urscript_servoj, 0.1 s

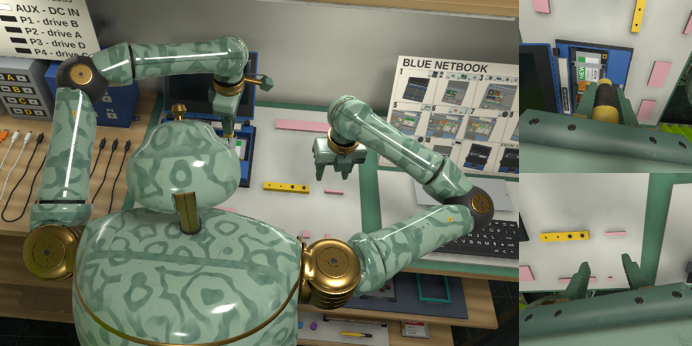R joints 105 65 -71 129 147 -129 102, 419 -269 971, 6 2 -100, 17 -98 -1, 52. L joints 137 5 -109 81 155 -99 1, 511 -14 1017, 1 0 -100, -99 12 -1, 29. Torso joints 208. Base. Camera -246 -124 1842, 60 3 -80, 8 -100 3
servoj([1.8353, 1.1277, -1.2360, 2.2439, 2.5642, -2.2578, 1.7761]) # right
rq_move(135) # right
servoj([2.3938, 0.0939, -1.8980, 1.4110, 2.6998, -1.7217, 0.0123]) # left
rq_move(188) # left
set_torso([0.208])
set_base([0.000, 0.000, 0.0000])

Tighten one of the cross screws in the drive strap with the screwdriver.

servoj([1.8317, 1.1281, -1.2353, 2.2438, 2.5607, -2.2557, 1.7738]) # right
servoj([2.3973, 0.0869, -1.9085, 1.4001, 2.7073, -1.7116, 0.4515]) # left
rq_move(254) # left
